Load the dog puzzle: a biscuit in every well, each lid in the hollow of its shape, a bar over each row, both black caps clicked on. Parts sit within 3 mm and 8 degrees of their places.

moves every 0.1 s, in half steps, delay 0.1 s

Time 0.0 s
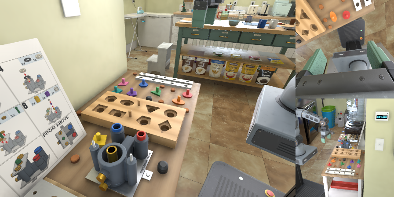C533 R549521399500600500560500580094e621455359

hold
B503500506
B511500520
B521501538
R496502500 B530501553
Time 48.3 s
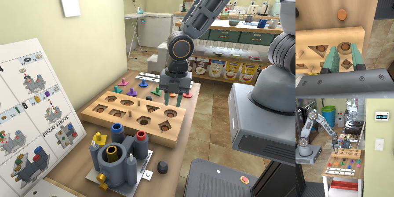C533 R525578370500600500595500470029e576461365

R519520554500514500500
R512530535500510500500
R506526515
R502518504500502500500
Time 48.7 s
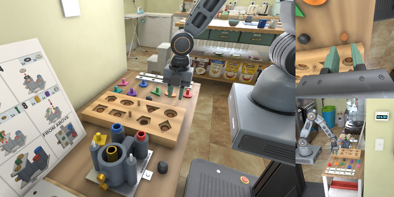C533 R528582378500600499593500463029e574462369

hold
hold
hold
R500514500
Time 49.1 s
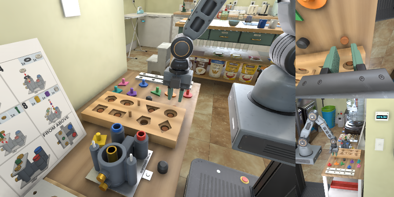C533 R528583378500600499593500463029e573463369

R500530500
R500542500
R500546500
R500536500
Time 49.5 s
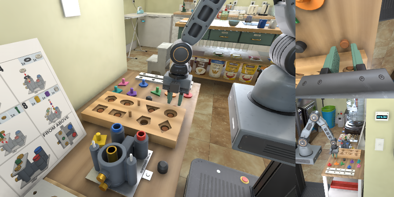C533 R528591378500600499593499463029e566467371

R500522500
R500510500
hold
hold
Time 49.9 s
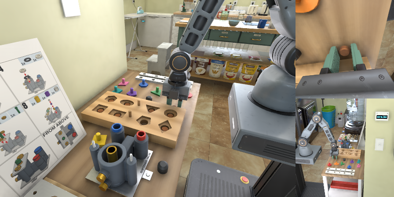C533 R528594378500600499593500463029e563469371

hold
R500500500500500500497
R500500500500500500496
hold
R500500500500500500497
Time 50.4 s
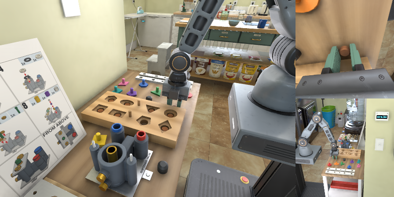C533 R528594378500600499593500463025e563469371

hold
R500500500500500500497
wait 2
R500492500500500500496
R500480500500500500509
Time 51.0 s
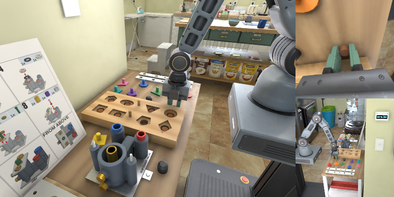C533 R528593378500600499593500463022e564468371

R496460497
R489436489
R468434470
R445452446
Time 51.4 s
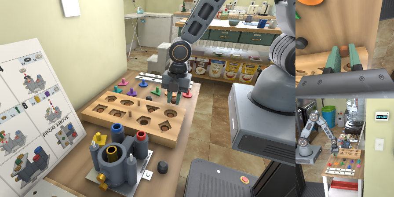C533 R523581374500600500593500463022e572463368

R425474431
R420486425
R422494425
R424502427
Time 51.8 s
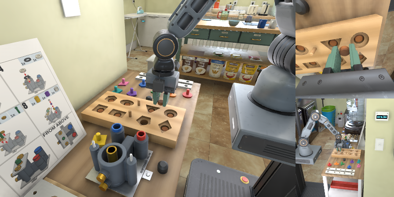C533 R509578360501600500593499463022e565467361

R436516439
R454534457
R475540477
R493534491
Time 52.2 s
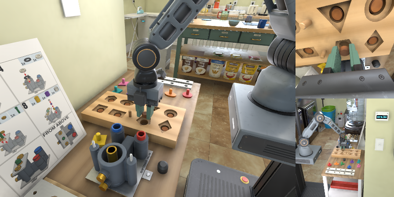C533 R498585350501600500593499463022e556474356

R500520498
hold
hold
hold
hold
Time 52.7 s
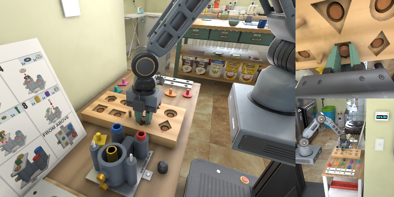C533 R498586350500600499593500463022e555475356

R500500500500500500510
R500500500500500500505
hold
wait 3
R500498500
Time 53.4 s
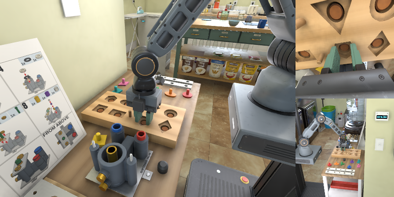C533 R498586350500600499593500463027e555475356

R498488502500498500500
R499474506500492500500
R499458526500484500500
R500452552500474500500
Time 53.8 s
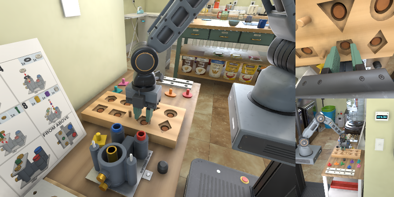C533 R498581352500600500595500469027e558472357

R498462579500468500500
R497480593500466500500
R496492599500466500500
R497496603502464500500
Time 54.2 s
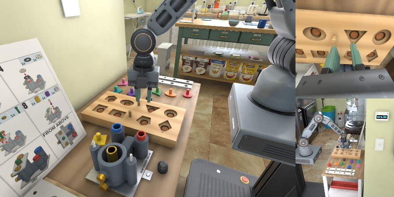C533 R497575374500600499600500497027e561470366

R499498603502464500500
R498498601500466500500
R498496601500466500500
R497496603502464500500
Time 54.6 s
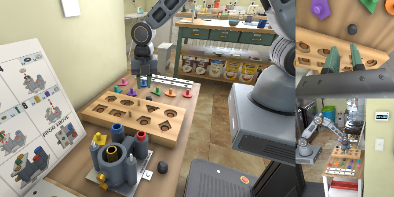C533 R497575393500600499598500520027e560472376

R499498603502464500500
R498498601502464500500
R499500603502464500500
R496506597500466500500
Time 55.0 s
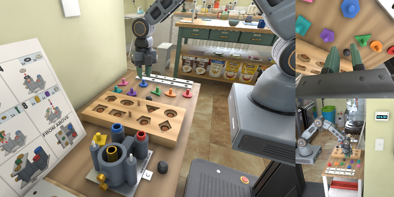C533 R497574416500600500589500546027e559477386

R497522577500472500500
R498536553502476500500
R499536526502484500500
R501526508500492500500
